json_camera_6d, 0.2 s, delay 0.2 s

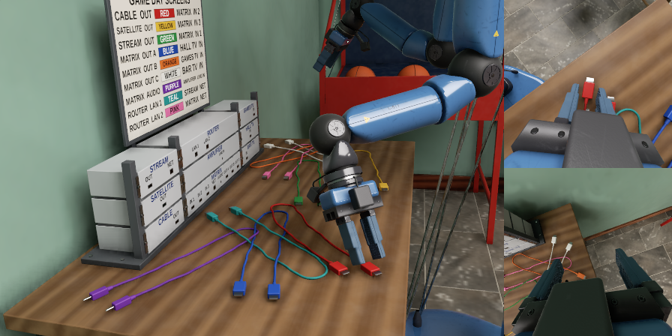R 240 -344 1686, -46 73 51, 47 -29 84, 94. L 200 151 876, 26 95 -18, -90 18 -39, 32. Base. Camera 446, -6 -95 -30
{"right": {"position": [0.240, -0.344, 1.686], "rotation": [-0.754, -0.623, 0.206, 0.467, -0.289, 0.836], "gripper": 0.094}, "left": {"position": [0.200, 0.151, 0.876], "rotation": [0.335, -0.261, -0.905, -0.905, 0.179, -0.386], "gripper": 0.032}, "base": [0.000, 0.000, 0.000]}

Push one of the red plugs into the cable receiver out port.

{"right": {"position": [0.240, -0.344, 1.687], "rotation": [-0.754, -0.623, 0.206, 0.467, -0.289, 0.836], "gripper": 0.094}, "left": {"position": [0.202, 0.158, 0.875], "rotation": [0.339, -0.259, -0.904, -0.905, 0.172, -0.389], "gripper": 0.000}, "base": [0.000, 0.000, 0.000]}
